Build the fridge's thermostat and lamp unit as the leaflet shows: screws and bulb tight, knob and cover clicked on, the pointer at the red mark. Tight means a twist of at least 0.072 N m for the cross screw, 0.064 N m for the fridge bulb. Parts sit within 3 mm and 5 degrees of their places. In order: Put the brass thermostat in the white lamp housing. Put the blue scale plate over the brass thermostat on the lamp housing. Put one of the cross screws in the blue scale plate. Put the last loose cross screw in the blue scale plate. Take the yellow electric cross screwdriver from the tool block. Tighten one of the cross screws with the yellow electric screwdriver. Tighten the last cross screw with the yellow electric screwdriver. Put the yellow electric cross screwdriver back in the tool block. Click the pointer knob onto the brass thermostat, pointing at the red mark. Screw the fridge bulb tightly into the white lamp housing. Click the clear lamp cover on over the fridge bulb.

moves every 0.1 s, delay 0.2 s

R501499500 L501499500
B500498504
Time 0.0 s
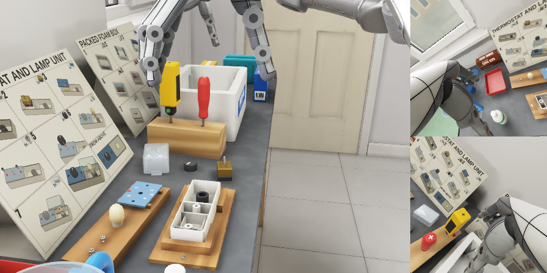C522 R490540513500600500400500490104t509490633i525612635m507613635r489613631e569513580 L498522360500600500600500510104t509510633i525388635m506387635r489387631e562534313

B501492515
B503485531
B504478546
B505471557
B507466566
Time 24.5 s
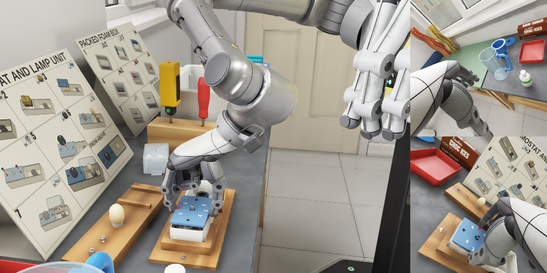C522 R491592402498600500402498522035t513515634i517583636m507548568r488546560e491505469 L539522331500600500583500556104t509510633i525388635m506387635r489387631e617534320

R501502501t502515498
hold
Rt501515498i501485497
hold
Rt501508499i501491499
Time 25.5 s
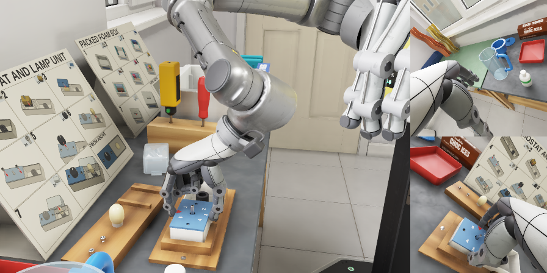C522 R491594402498600500402498522037t513514634i516586635m507548568r488546560e491506469 L539522331500600500583500556104t509510633i525388635m506387635r489387631e617534320

Rt499496500i500504500
Rt499494500i500509500m500499505r500498505
Ri500507500m500498508
Rt500498500i500503500m500498508r500500507
R500495501m500500506r501499506
R500488501m499501504r501499505
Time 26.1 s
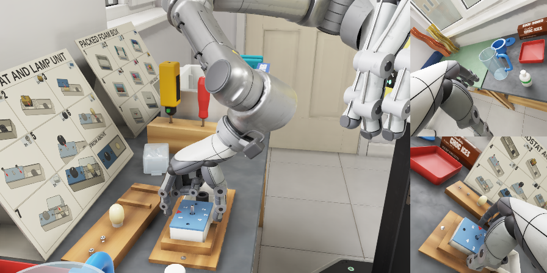C522 R491594402498600500402498522046t512508634i516594635m507546575r489545565e491506469 L539522331500600500583500556104t509510633i525388635m506387635r489387631e617534320

R500482501
R500481502m500500502r500500502
R500485501
hold
R500498501
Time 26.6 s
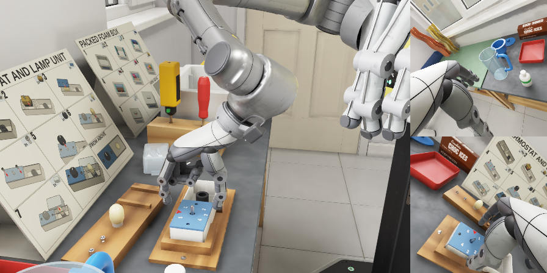C522 R491586402498600500402498522046t512508634i516594635m507547580r489544571e491502471 L539522331500600500583500556104t509510633i525388635m506387635r489387631e617534320

hold
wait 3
Rt500499500i500502500
Rt499494501i500508501
Rt498487500i500514500
Rt497485499i500513499
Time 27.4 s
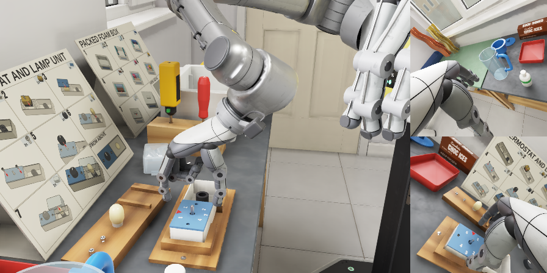C522 R491586402498600500402498522050t511506634i516598636m507547580r489544571e491501471 L539522331500600500583500556104t509510633i525388635m506387635r489387631e617534320

Rt498489498i500509498
hold
hold
Rt500499500
Rt501505501i500499500
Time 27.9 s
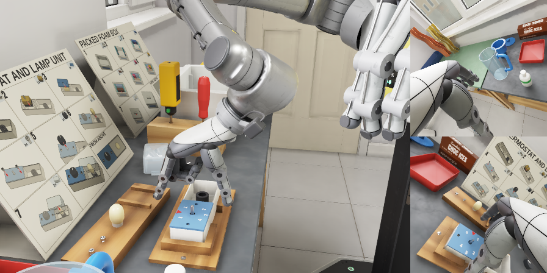C522 R491586402498600500402498522072t509490633i516610635m507547580r489544571e491501471 L539522331500600500583500556104t509510633i525388635m506387635r489387631e617534320

R496495499501500500500t501509501i500496500
R489492496t502511501i500493500
R477492490502500501500t502510500i500494499
R467497485503500502500t502510499i500494499
R459504481503499502500t502510495i500494499
R455510480503499502500t502510492i500492496
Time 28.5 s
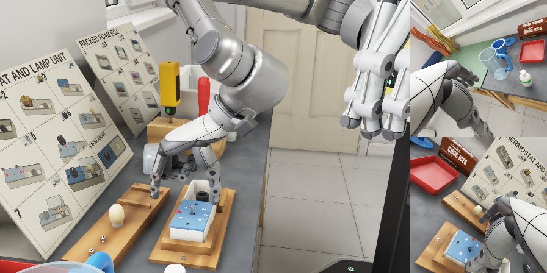C522 R484584399497600503402497522053t511503634i516599636m507547580r489544571e492501469 L539522331500600500583500556104t509510633i525388635m506387635r489387631e617534320

R453513479503499502500t503510490i500490493
R453513479503499503500t502510493i500491490
R458513481502499503500t502510496i500491492
R464513485502500503500i501491496
R478513491501500503500i501490499
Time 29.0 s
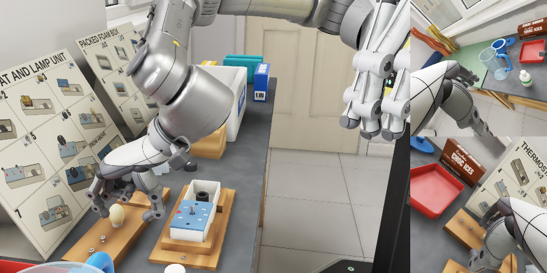C522 R461590388495599510402493520029t515521623i516585626m507547580r489544571e496511459 L539522331500600500583500556104t509510633i525388635m506387635r489387631e617533320

R491514497501499502500i501490500
R499509500500499502500t500502500i500494499
R500503501t501503500i501495499
Ri500497500
Rt500504500
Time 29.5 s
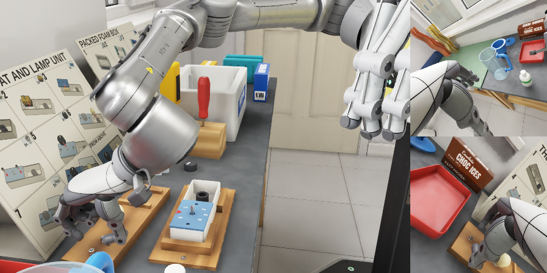C522 R453596385492599513402490520017t516526622i518571624m507547580r489544571e499516454 L539522331500600500583500556104t509510633i525388635m506387635r489387631e617533320

Rt501504500i500499500
Rt500500501
R500502501t500502500i501496499m500500498r500500498
R500506501t500501500i500499500m500501500r500499500
R500508501i500499500r500499500
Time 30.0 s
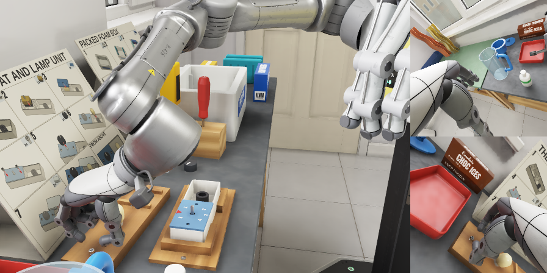C522 R453596385492599512402490520011t516530622i518569624m507547580r489544571e499516454 L539522331500600500583500556104t509510633i525388635m506387635r489387631e617533320

R500507501t500501500i499502500m500500501r500500501
R500504502t500501500i500501500
hold
hold
Rt500501500i500499500
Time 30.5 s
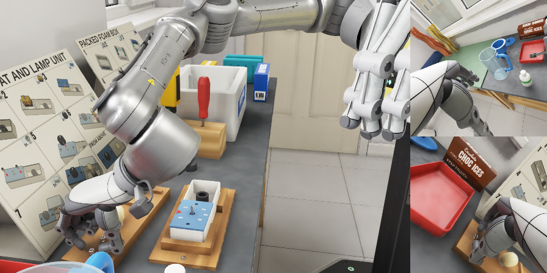C522 R452600384492599512402490519009t517532622i518569623m507547580r489543571e499519453 L539522331500600500583500556104t509510633i525388635m506387635r489387631e617533320

Rt501505500i500495500
hold
Rt501505500i501495500
Rt501505500i501495500
Rt501505500i501495500
Rt501505500i500495500
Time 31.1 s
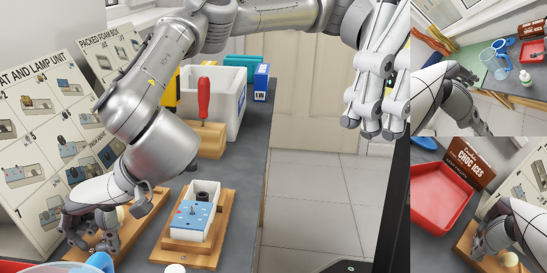C522 R452599384492599512402490520001t518538622i519563624m507547580r489543571e499519453 L539522331500600500583500556104t509510633i525388635m506387635r489387631e617533320

R501499501t501505500i500495500
Rt500502499i500498498m500500499r500500499
Ri501498498m500500497r500500497
Rm500500497r500500497
Rm500500497r500500497
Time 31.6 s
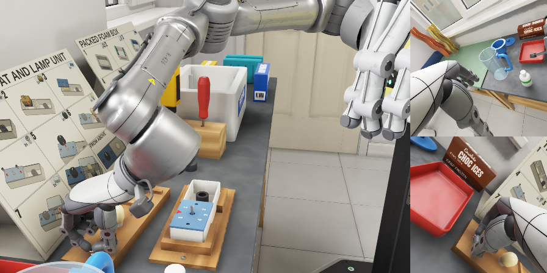C522 R452599384492599512402489520000t518542622i519559624m507547579r489543571e499519453 L539522331500600500583500556104t509510633i525388635m506387635r489387631e617533320

Ri500498499m500500497r500501497
hold
hold
hold
R501491502
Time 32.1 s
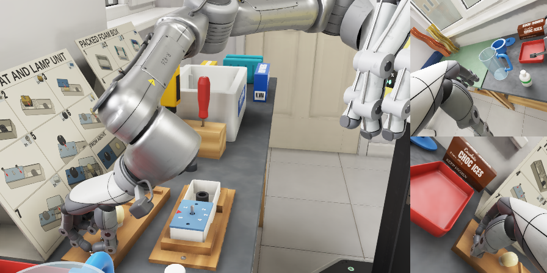C522 R452599384492599512402489520000t518542622i519559623m507547575r489544566e499519453 L539522331500600500583500556104t509510633i525388635m506387635r489387631e617534320

R503482502
R511476504m500500499r500500499
R522478507500500501500t500502499
R531482511t500502499
R537488512500500501500t500502499
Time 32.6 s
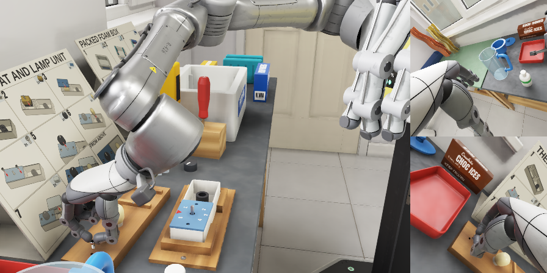C522 R455593385492599512403489520000t518542622i519559623m507547574r489544565e498512456 L539522331500600500583500556104t509510633i525388635m506387635r489387631e617533320

R539491512500500501500
R540493512500501501500
R539492513501501501500
R539492513501501501500
R538493512
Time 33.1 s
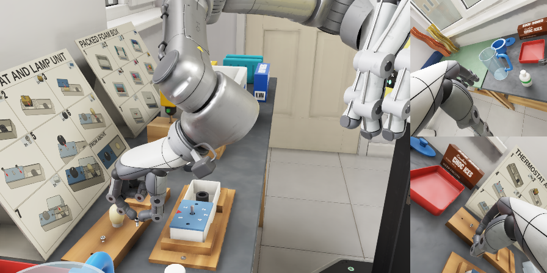C522 R474587390488599511403486520000t518542622i519559623m507547574r489544565e497504459 L539522331500600500583500556104t509510633i525388635m506387635r489387631e617534320

R535496511500500501500
R524503507
R511510503
R503509502
hold
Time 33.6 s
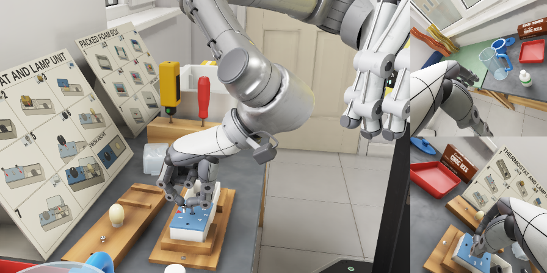C522 R490586395486598511403484520000t518542622i519559623m507547574r489544565e498502457 L539522331500600500583500556104t509510633i525388635m506387635r489387631e617533320

hold
hold
hold
R500502501500501500500
R500505501
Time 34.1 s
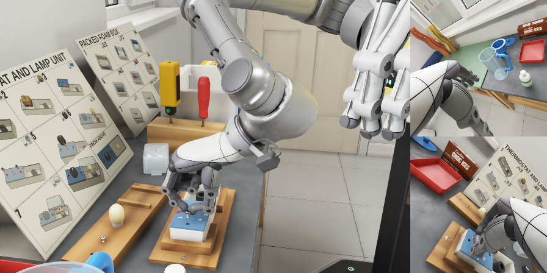C522 R490588395487598511403484520000t518542622i519559623m507547574r489544565e498503457 L539522331500600500583500556104t509510633i525388635m506387635r489387631e617533320

R500506501
R501505501
R501504501
R501503501
R500502501
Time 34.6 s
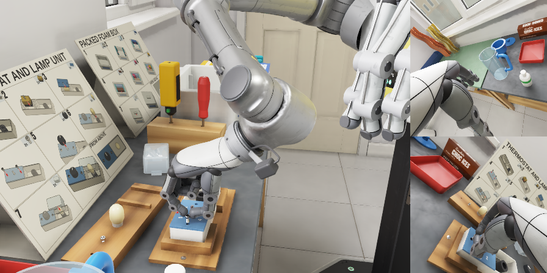C522 R490591395487598512403484521000t518542622i519559623m507547574r489544565e498505456 L539522331500600500583500556104t509510633i525388635m506387635r489387631e617533320

hold
hold
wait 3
R500501502t499502499
R500502502t499502499
Rt499502500
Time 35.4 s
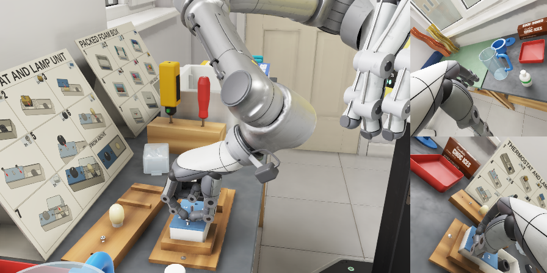C522 R490592395487598512403484521000t518542622i519559623m507547574r489544565e498505456 L539522331500600500583500556104t509510633i525388635m506387635r489387631e617533320

R501500501t499502500
Rt499502500
Rt499502499
Rt499502499i500497499
Rt499502499
Rt499502499
R500496501t499502499
R500491501t499502499
R500488501t499502499
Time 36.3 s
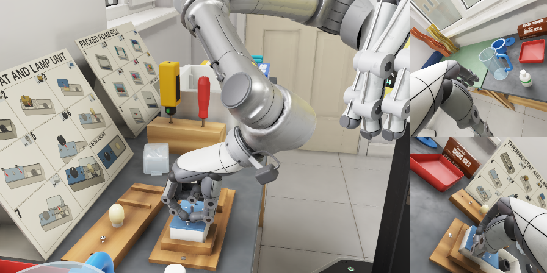C522 R490592395487598512403485521000t518542622i519559623m507547574r489544565e498505456 L539522331500600500583500556104t509510633i525388635m506387635r489387631e617534320

R500489501
R500493501t500501500
Rt500501501i500499501m499500507r500499506
Rt500503501i500497501
Rt500499500i500501500
